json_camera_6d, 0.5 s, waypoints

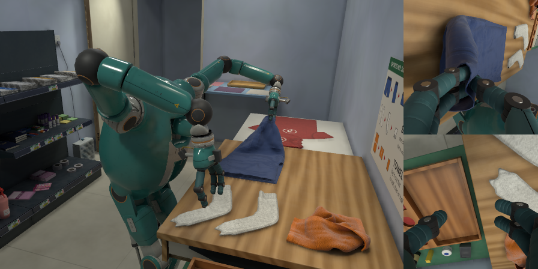R 24 168 901, 14 96 25, 46 -29 84, 59, tips 0 -38 146, 12 37 147, -12 38 146. L 349 -80 1649, -22 88 -43, -19 -47 -86, 0, tips 0 4 146, 12 -4 148, -12 -4 146. Base. Camera 1476, 3 -94 -33
{"right": {"position": [0.024, 0.168, 0.901], "rotation": [-0.877, -0.004, 0.481, 0.461, -0.288, 0.839], "gripper": 0.059, "thumb": [0.000, -0.038, 0.146], "index": [0.012, 0.037, 0.147], "middle": [-0.012, 0.038, 0.146]}, "left": {"position": [0.349, -0.080, 1.649], "rotation": [0.957, 0.112, -0.268, -0.186, -0.470, -0.863], "gripper": 0.000, "thumb": [0.000, 0.004, 0.146], "index": [0.012, -0.004, 0.148], "middle": [-0.012, -0.004, 0.146]}, "base": [0.000, 0.000, 0.000]}

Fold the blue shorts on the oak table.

{"right": {"position": [0.024, 0.167, 0.901], "rotation": [-0.877, -0.004, 0.481, 0.461, -0.289, 0.839], "gripper": 0.059, "thumb": [0.000, -0.039, 0.146], "index": [0.012, 0.037, 0.147], "middle": [-0.012, 0.038, 0.147]}, "left": {"position": [0.357, -0.061, 1.683], "rotation": [0.957, 0.113, -0.266, -0.149, -0.595, -0.790], "gripper": 0.000, "thumb": [0.000, -0.022, 0.129], "index": [0.012, 0.018, 0.135], "middle": [-0.012, 0.015, 0.136]}, "base": [0.000, 0.000, 0.000]}
